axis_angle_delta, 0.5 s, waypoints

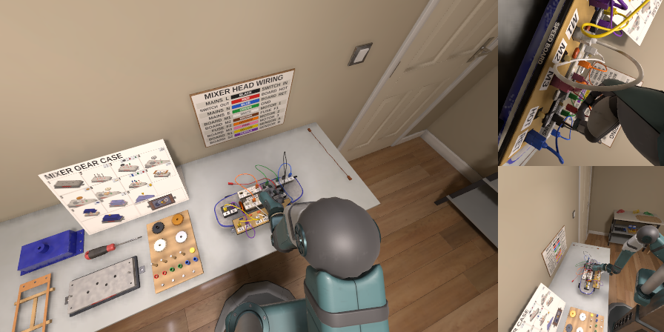R 107 564 135, 61 68 -41, -76 65 -4, 0, tips 17 43 107, 19 55 108, 6 46 62. Base. Head 82 58. Camera -50 242 855, 7 52 -85, 99 -14 0

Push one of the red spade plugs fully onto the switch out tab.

position: 0.1 0.0 -0.2; thumb: 0.2 1.4 -1.0; index: 0.3 -1.3 -0.8; middle: 0.0 0.0 0.0
base: 0.0 0.0 0.0
